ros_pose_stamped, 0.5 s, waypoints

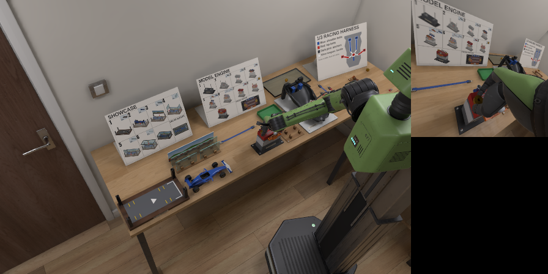R 289 -454 147, 18 -6 -98, -33 -94 0, 11, tips 15 28 124, 15 66 125, 7 44 66, -10 42 58. Base. Camera 747 606 1447, -9 -63 -77, -99 14 0
pose: {position: {x: 0.2888, y: -0.4542, z: 0.1473}, orientation: {x: 0.981, y: -0.169, z: 0.092, w: 0.015}}
gripper: {position: 0.0113}
thumb: {thumb_x: 0.0147, thumb_y: 0.0283, thumb_z: 0.1241}
index: {index_x: 0.0149, index_y: 0.0656, index_z: 0.1253}
middle: {middle_x: 0.0069, middle_y: 0.0436, middle_z: 0.0656}
ring: {ring_x: -0.0104, ring_y: 0.0417, ring_z: 0.0580}
base: {forward: 0.0000, left: 0.0000, turn_left: 0.000}

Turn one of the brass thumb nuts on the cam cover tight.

pose: {position: {x: 0.2888, y: -0.4542, z: 0.1473}, orientation: {x: 0.937, y: 0.345, z: 0.058, w: -0.019}}
gripper: {position: 0.0157}
thumb: {thumb_x: 0.0137, thumb_y: 0.0253, thumb_z: 0.1241}
index: {index_x: 0.0149, index_y: 0.0686, index_z: 0.1253}
middle: {middle_x: 0.0069, middle_y: 0.0436, middle_z: 0.0672}
ring: {ring_x: -0.0104, ring_y: 0.0417, ring_z: 0.0582}
